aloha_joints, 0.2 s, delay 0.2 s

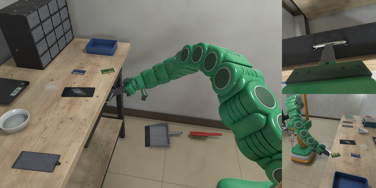R joints -66 21 24 17 62 13 -122, 581 678 69, -1 84 -54, -100 -1 0, 0. Camera -275 389 804, 76 13 -64, 18 -98 1
[-1.147, 0.363, 0.418, 0.292, 1.079, 0.228, -2.127, 0.00]

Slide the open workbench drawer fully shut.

[-1.160, 0.371, 0.411, 0.283, 1.094, 0.232, -2.107, 0.00]
